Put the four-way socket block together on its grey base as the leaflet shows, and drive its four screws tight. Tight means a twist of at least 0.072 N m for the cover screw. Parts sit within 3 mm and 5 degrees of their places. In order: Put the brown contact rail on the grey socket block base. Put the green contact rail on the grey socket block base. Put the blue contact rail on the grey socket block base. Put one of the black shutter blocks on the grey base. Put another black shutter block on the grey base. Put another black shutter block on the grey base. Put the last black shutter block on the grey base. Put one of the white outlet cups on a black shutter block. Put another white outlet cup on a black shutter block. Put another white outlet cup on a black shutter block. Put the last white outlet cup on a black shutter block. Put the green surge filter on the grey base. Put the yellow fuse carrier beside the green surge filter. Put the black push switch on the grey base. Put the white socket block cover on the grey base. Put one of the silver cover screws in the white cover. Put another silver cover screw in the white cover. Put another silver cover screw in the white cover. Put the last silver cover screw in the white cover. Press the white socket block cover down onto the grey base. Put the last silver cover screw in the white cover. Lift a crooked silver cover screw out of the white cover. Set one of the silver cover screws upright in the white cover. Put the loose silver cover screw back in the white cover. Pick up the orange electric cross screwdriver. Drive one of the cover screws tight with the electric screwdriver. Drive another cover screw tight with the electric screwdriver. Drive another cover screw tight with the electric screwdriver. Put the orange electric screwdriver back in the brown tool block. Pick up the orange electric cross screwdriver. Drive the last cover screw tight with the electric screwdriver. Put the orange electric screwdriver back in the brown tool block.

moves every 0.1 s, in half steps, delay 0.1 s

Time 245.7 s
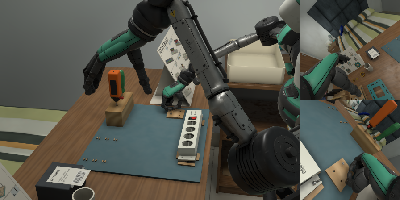C527 R519691596500600500401500485000t517535606i519554608m506543573r490541565l478539559e616604595 L480580420500600500598500479096t515512623i521394624m504394625r487393622l472396602e542590367

Rt500504499m500500497r500500497l501501498
Rm500500497r500500497l500500498
Rm500500497l500501498
hold
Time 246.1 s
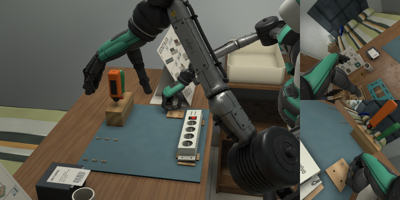C527 R519691596500600500401500485000t518535607i519553608m506543569r490540561l479540555e616604595 L480580420500600500598500479096t515512623i521394624m504394625r487393622l472396602e542590367

Rm500501498r500501498l500501499
hold
R500498500
R500492500
